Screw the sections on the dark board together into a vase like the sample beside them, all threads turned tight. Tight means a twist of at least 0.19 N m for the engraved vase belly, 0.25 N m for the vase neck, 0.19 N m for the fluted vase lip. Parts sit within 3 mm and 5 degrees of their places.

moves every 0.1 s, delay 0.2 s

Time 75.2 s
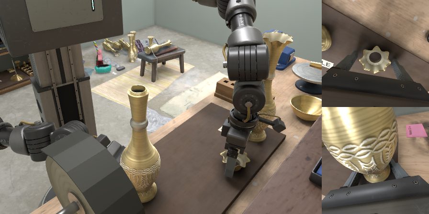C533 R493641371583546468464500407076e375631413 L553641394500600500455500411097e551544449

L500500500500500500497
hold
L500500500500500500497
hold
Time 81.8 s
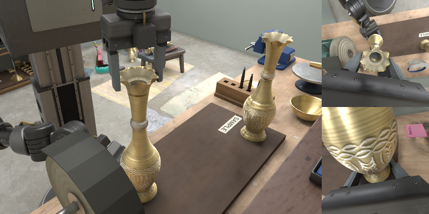C533 R493641371583546468464500407076e375632413 L491568372500600499597500524074e503491436

L501502500500564500500
L501502500500564500497
L501502500500564500500e497495502
L501502500500563500497e500500500
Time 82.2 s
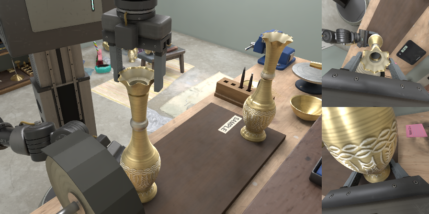C533 R493641371583546468464500407076e375632413 L491568372500600500579500439074e500486438

L501502500500565500497e501501499
L501502500500565500497e500501500
L501502500500565500497e500501500
L501502500500564500497e500501500
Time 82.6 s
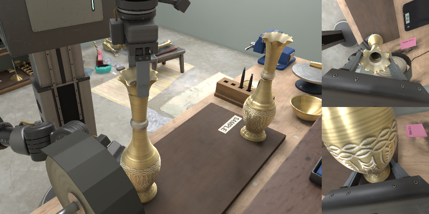C533 R493641371583546468464500407076e375631413 L491568372500600500513500401074e500486438

L501501500500564500497e500500500
L500501500500564500497e501501499
L500501500499564500497e500500499
L500501500500563500497e500501500
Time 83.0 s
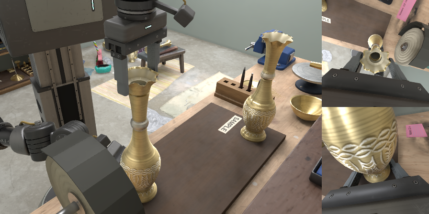C533 R493641371583546468464500407076e375631413 L491568372500600500430500428074e499486438

L500501500500564500500e499500500
L500501499500564500497e500501499
L500501500500564500497e500500500
L500501500500563500497e500500500
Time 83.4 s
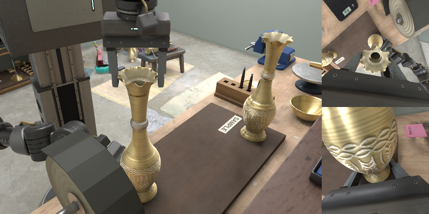C533 R493641371583545468464500407076e375632413 L491568372500600500400500510074e499486438

L500501500500564500497e500500500
L500501500500564500497e500500500
L500501500500564500497e500500500
L500501500500563500497e500499501
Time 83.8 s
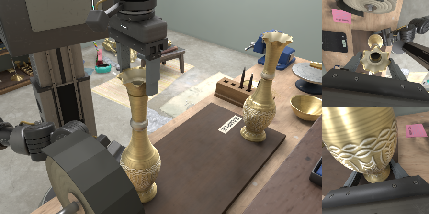C533 R493641371583545468464500407076e375631413 L491568372500600500455500589074e499486438

L500501500500563500497
L500501500500551500497
L500501500500527500500
L500501500500508500497
